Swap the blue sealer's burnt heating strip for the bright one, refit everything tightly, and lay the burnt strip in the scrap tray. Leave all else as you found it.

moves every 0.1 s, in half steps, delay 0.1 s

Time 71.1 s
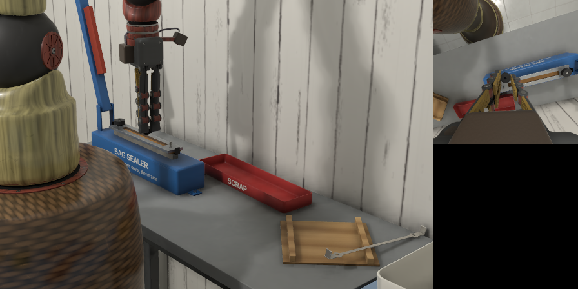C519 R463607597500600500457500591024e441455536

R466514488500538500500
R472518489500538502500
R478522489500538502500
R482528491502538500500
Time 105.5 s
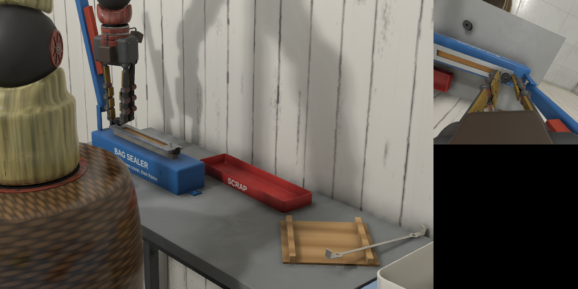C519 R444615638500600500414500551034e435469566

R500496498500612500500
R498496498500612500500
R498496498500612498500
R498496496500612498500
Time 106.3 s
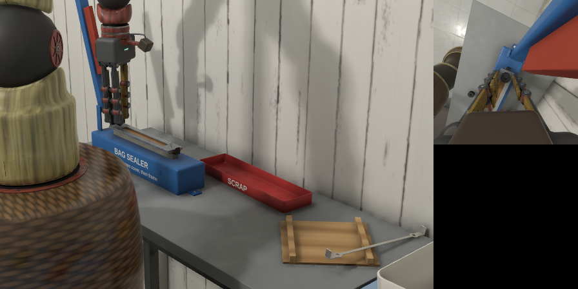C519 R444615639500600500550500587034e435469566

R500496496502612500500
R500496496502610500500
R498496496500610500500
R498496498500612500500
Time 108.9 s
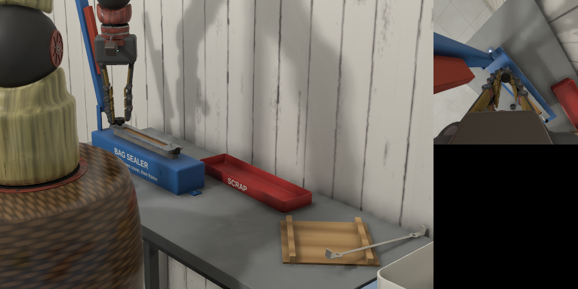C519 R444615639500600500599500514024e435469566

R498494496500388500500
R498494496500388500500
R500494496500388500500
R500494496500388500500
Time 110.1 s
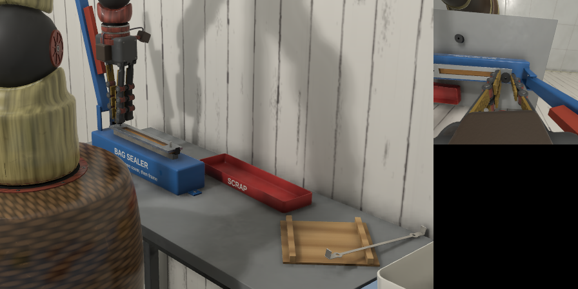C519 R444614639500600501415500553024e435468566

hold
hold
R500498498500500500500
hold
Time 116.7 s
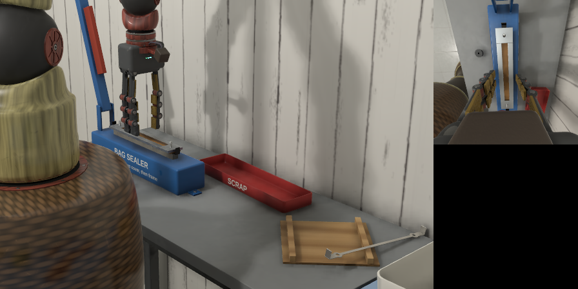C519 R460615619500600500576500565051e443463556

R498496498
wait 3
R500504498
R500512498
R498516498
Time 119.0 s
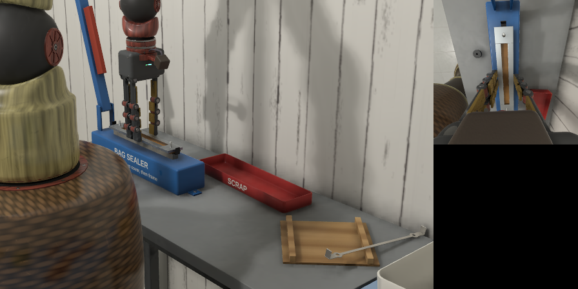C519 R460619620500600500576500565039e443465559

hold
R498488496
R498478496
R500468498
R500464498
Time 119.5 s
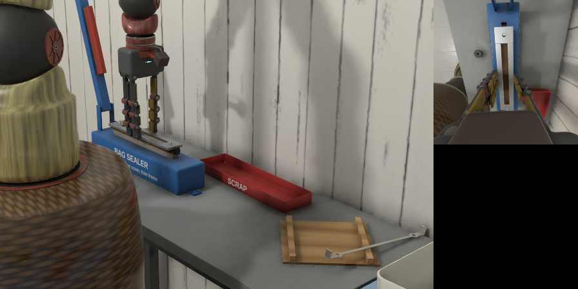C519 R460616620500600500576500565039e443464558

R500462498
R500464500
R507466518
R514472539
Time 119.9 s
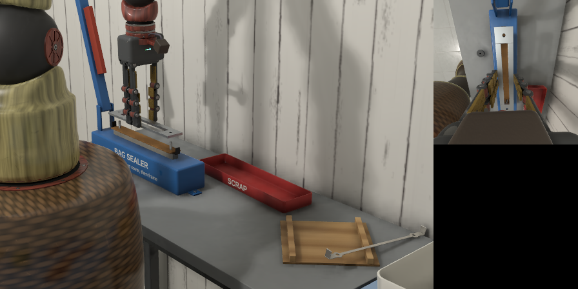C519 R460610620500600500576500565039e442461554

R523482567
R530494585
R532512592
R530532585
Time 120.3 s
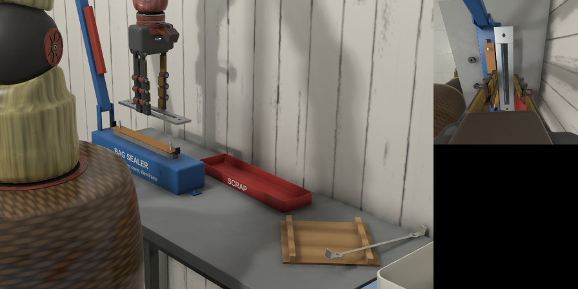C519 R465607635499600499576501565039e444464560

R519562559
R511582533504500498500
R504594510
R500590500
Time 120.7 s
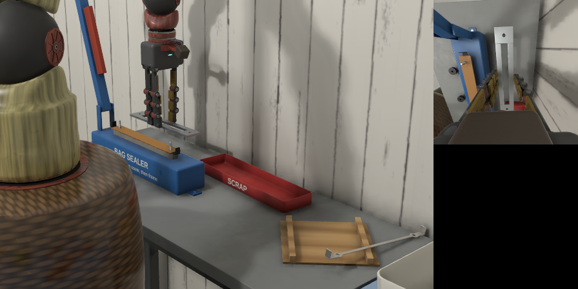C519 R469624646500600499576501565039e449479575

R498574496
R498554494
R498530496
R498518496
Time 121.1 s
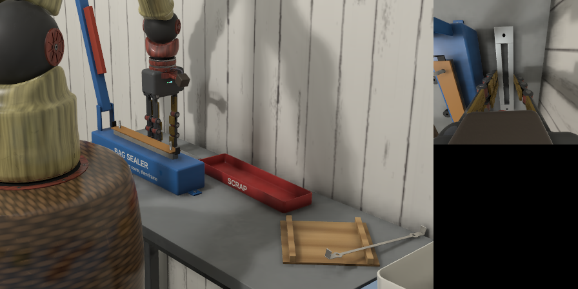C519 R469636646500600500576500565039e450486580

hold
hold
hold
R500498498500500500512
hold
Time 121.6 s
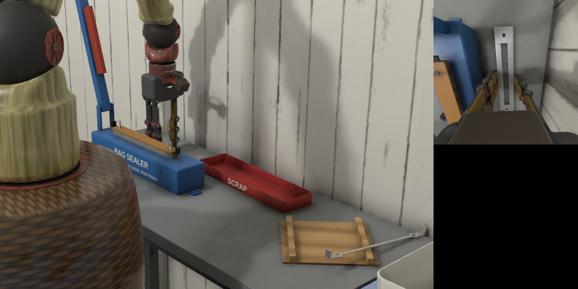C519 R469638646500600500576500565039e450488581

hold
hold
hold
hold
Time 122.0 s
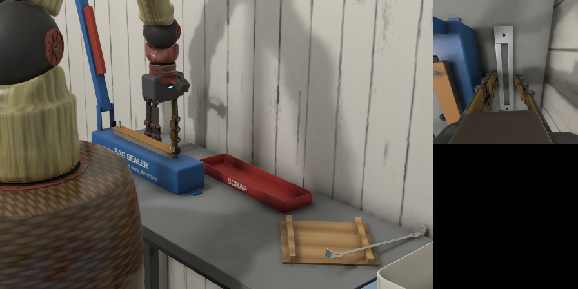C519 R469638646500600500576500565051e451488581

hold
hold
R498490496
R498480496
R500462498
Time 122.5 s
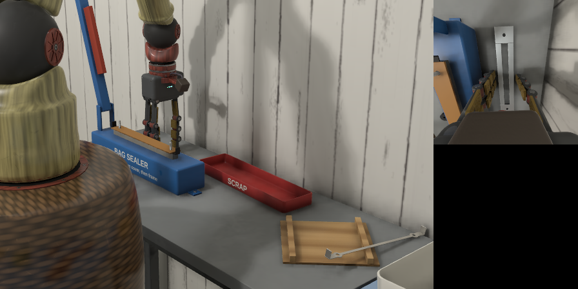C519 R469637646500600500576500565051e450487580

R500442498
R498420498
R494402496
R478402489500500500490
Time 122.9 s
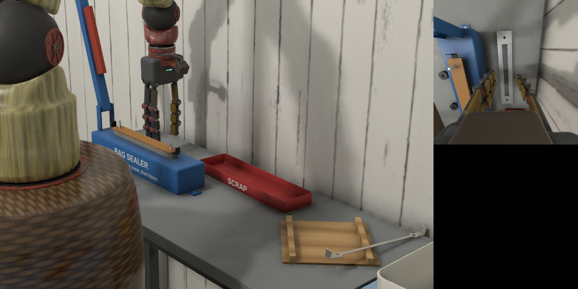C519 R469623646500600501576500565051e448478574

R455414480
R429442473
R413470468
R411498466
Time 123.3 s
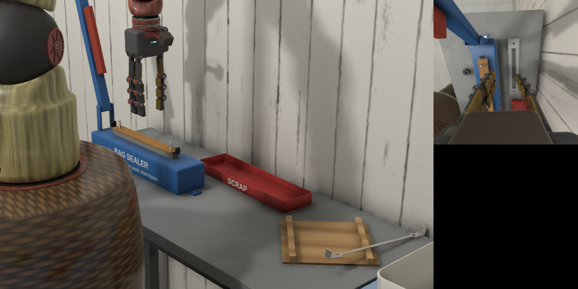C519 R459610642500600501576499565047e443470567

R423520468
R447532476
R474538489
R494534496
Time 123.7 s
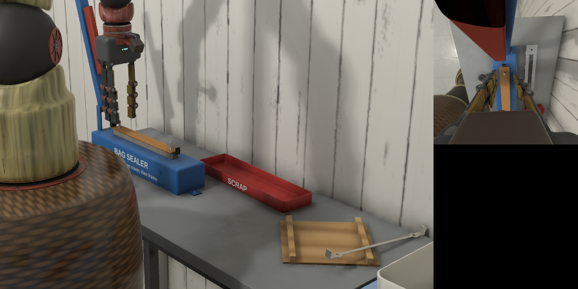C519 R445616638501600500576499565041e435469567

R500530498
R500518496
hold
hold
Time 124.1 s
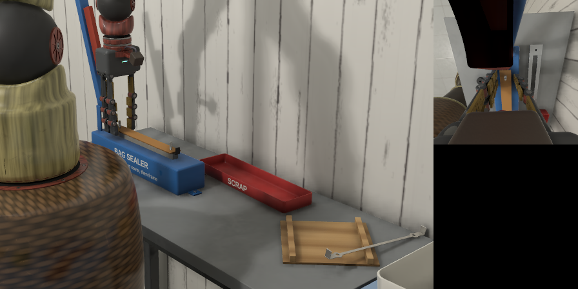C519 R445621637500600500576500565041e436472569

hold
R500496498500500500481
hold
hold
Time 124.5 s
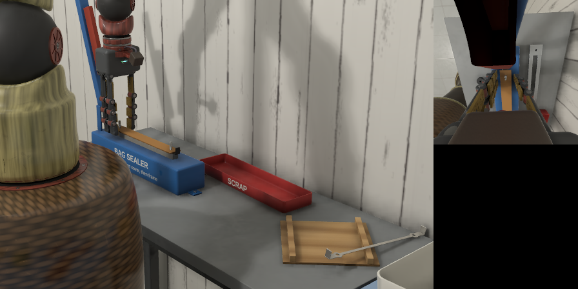C519 R445621637500600500576500565041e436472569

hold
hold
hold
hold
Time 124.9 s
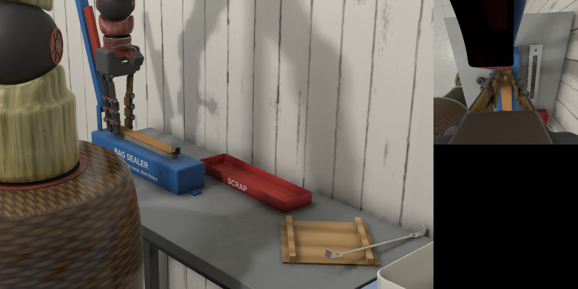C519 R445621637500600500576500565028e436472569

hold
R498496498500500500491
hold
hold
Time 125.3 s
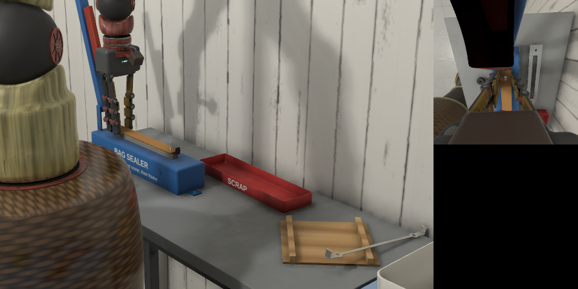C519 R445621638500600500576500565028e436472569

hold
hold
hold
R500492496
R500486496
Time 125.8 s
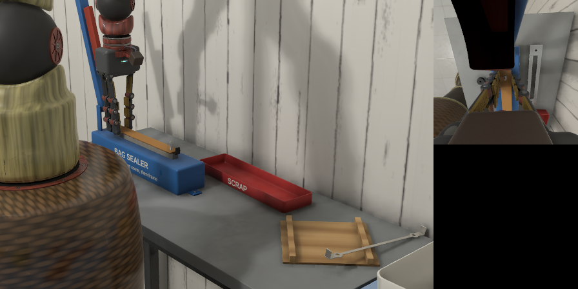C519 R445621637500600500576500565027e436472569

R500480498
R500478498
R500480496
R500482496
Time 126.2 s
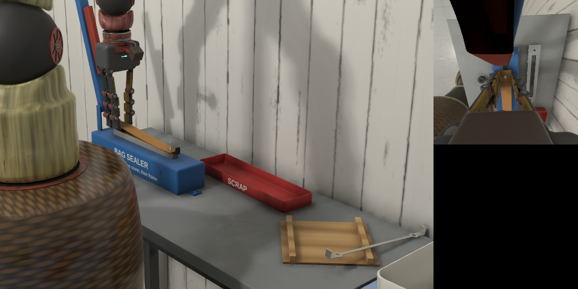C519 R445618638500600500576500565027e436470568

R500484496
R500484496
R500488496
hold
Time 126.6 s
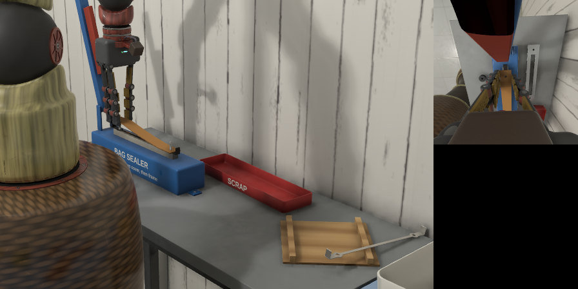C519 R445615637500600500576500565027e436468566

R500496496
R502498496
hold
R500500496
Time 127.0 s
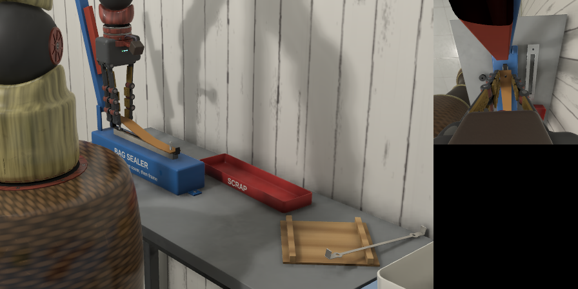C519 R445615637500600500576500565027e436468566

hold
hold
hold
R500496498500500500510
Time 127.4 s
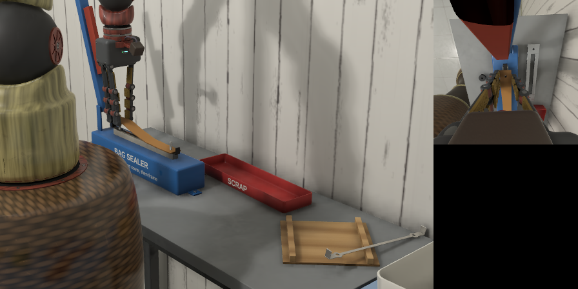C519 R445615637500600500576500565027e436468566

hold
hold
hold
hold
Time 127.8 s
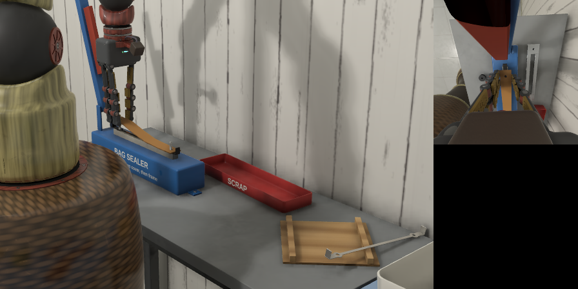C519 R445615637500600500576500565032e436469566

R498496496
R500498496
R504502490
R511508482
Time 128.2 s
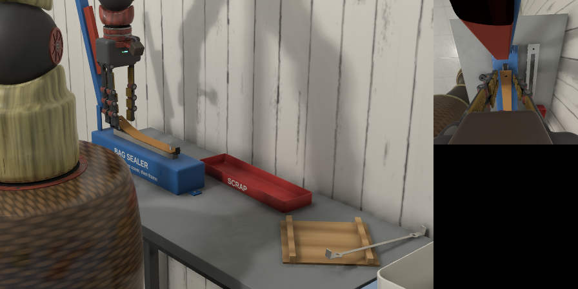C519 R445615637500600500576500565038e436469566

R523516469
R536522456
R551520440
R557512429
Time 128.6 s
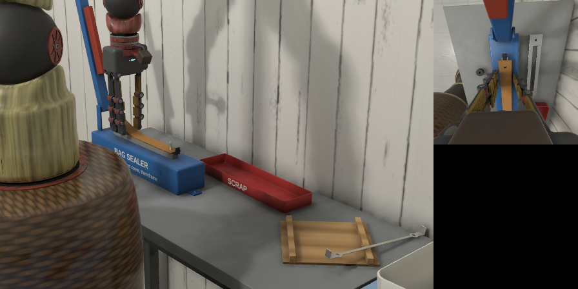C519 R451620630500600500576500565038e438469565

R557500431
R549498440
R534496458
R519498473
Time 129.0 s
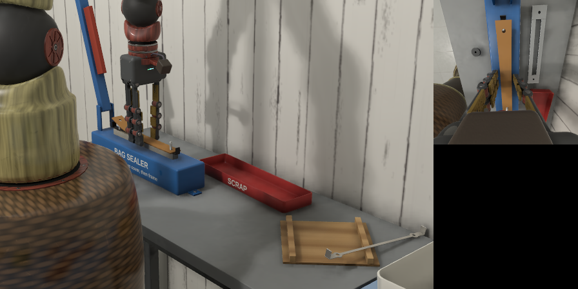C519 R462621617500600500576500565038e444466559

R509496488
hold
hold
R500496496500500500484
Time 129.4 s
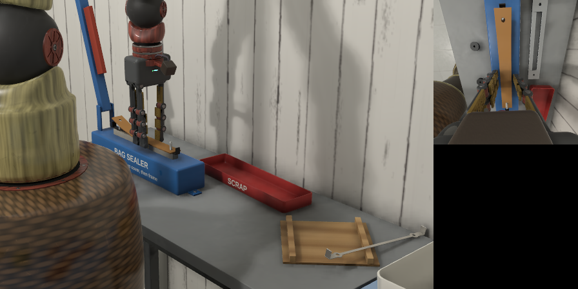C519 R464621615500600500576500565038e446466558

R500496496
hold
hold
hold
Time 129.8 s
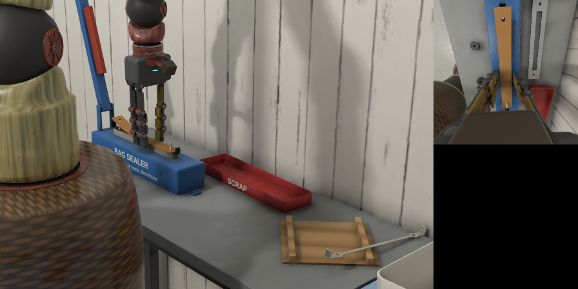C519 R464621615500600500576500565036e446466558

hold
hold
hold
R498496498500500500491
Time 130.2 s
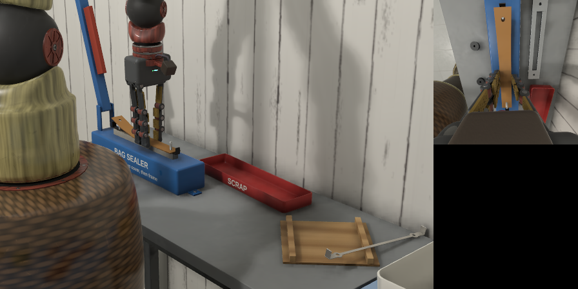C519 R464621615500600500576500565028e446466558

hold
hold
hold
hold
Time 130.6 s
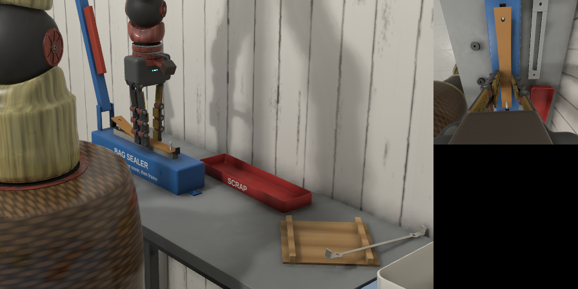C519 R464621615500600500576500565028e445466558

hold
R498492496502498500500
R498486494502494500500
R498478494
R496474494
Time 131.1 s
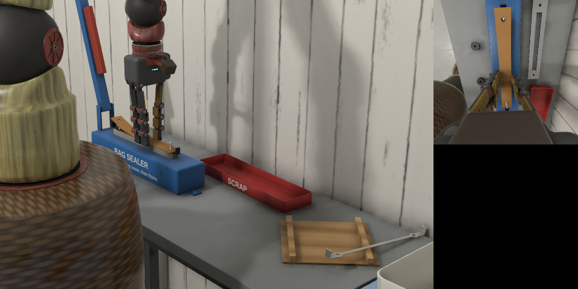C519 R464620615500600501576500566027e445465557

R496470494
R496466494
R498464494
R498460496
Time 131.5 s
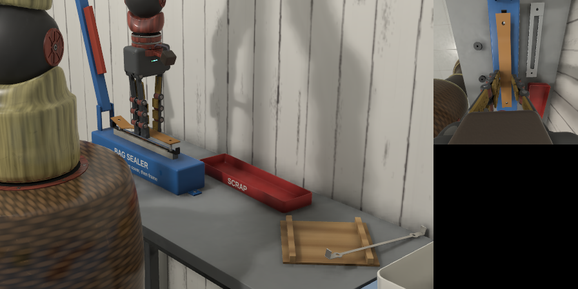C519 R463615615500600501575500566027e444462553

R487452487
R469448475
R442460455500502500500
R423490438498504500500
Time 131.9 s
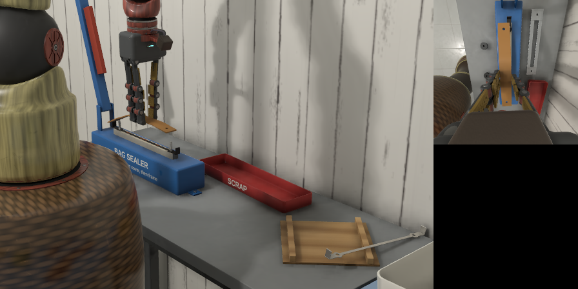C519 R461606613500600501574499567027e441457546

R427534441498504500500
R446568457
R473590477500502502500
R490590490
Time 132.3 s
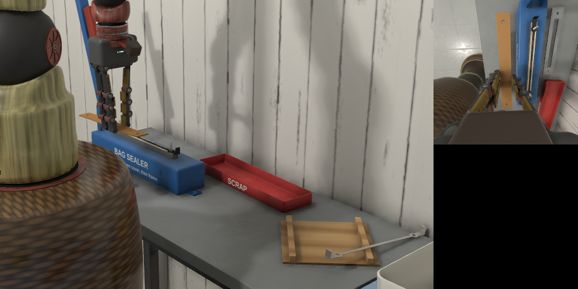C519 R447611602501600500576499565027e435456544

R500570494
R502548494
R502534492
R502534490
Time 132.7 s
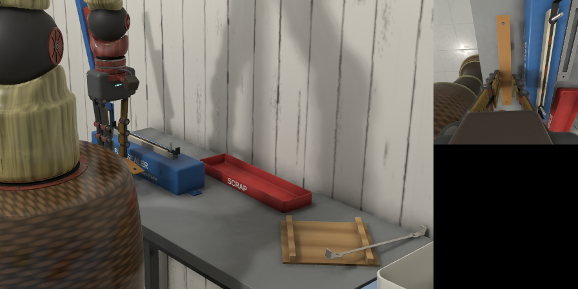C519 R446626602500600500576500565027e437464554

R502532494
R502528496
R502520496
R500514496
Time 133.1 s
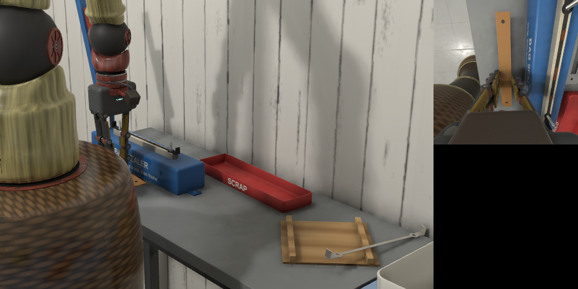C519 R446634601500600500576500565027e438468558

R500506498
hold
hold
R500498498500500500513
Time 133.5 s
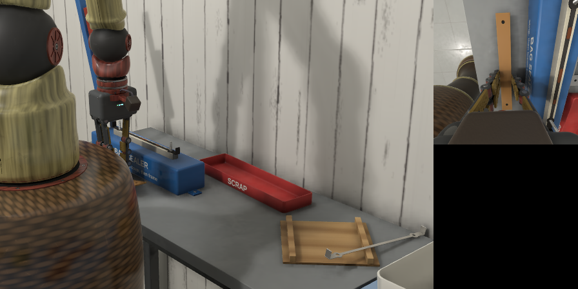C519 R447636601500600500576500565027e439470560

hold
hold
hold
hold
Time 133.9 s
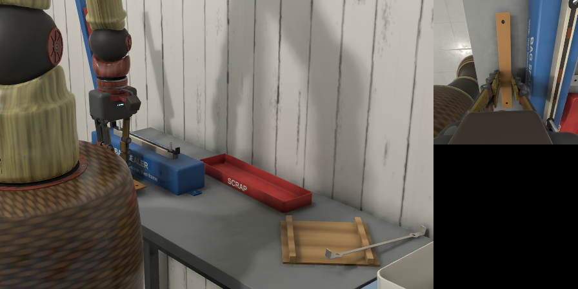C519 R447636601500600500576500564027e439470560

hold
hold
R498496496
R498494496
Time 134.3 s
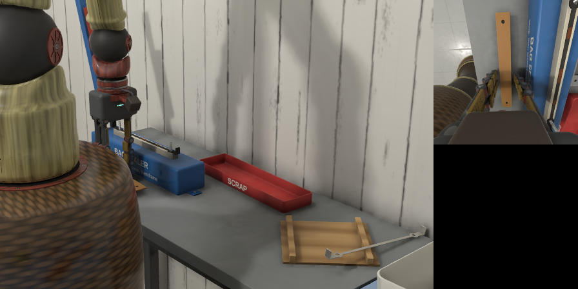C519 R447636601500600500576500565041e439470560

R500484498
R500470498500502500500
R500456498500514500500
R498446498500530500500
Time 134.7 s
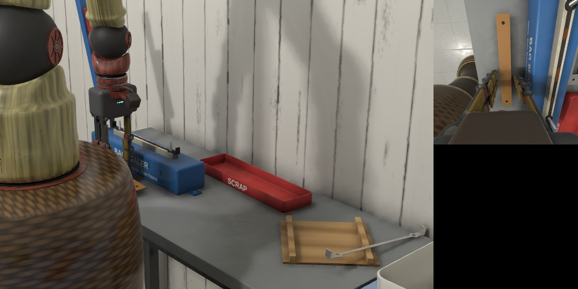C519 R447632600500600500577500564041e438467557

R500442498500538500500
R500444496500540500500
R504448498500540500500
R508452498500540500500
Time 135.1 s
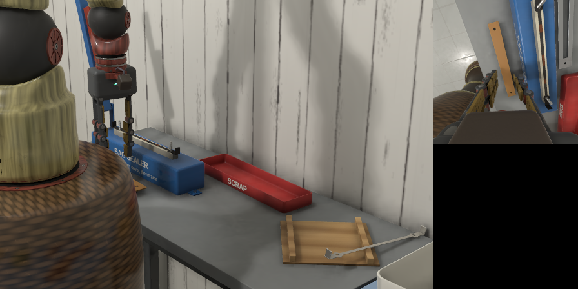C519 R447621600500600500591500542041e437460549

R512456497500540500500
R516462495500540500471
R522468493500540500500
R528472493500540500500
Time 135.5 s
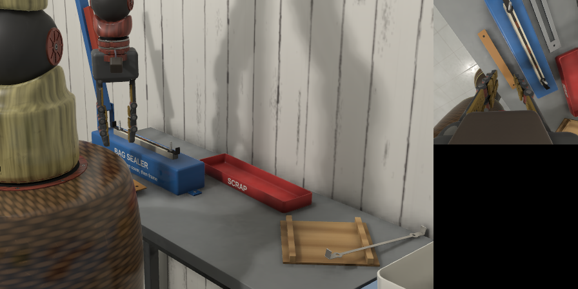C519 R450614600500600501599500514041e437456543

R534478494500540500500
R538482496500540500500
R544488494500540500500
R548492492500540500500
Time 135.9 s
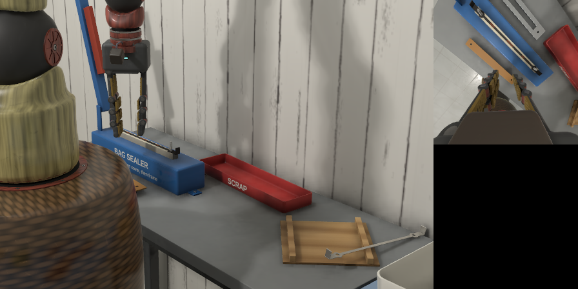C519 R456610599500600501599500489031e439455541

R551496490500540498500
R551496490500540498500
R549498490500540498500
R546498492500540500500
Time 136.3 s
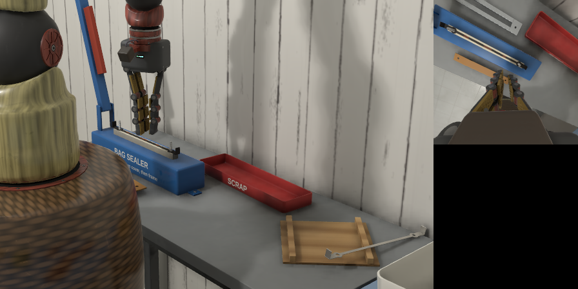C519 R466609598500600501592500462012e443455540

R542500492500540500500
R538502494500540500500
R536510492500540498500
R536518492500536498500
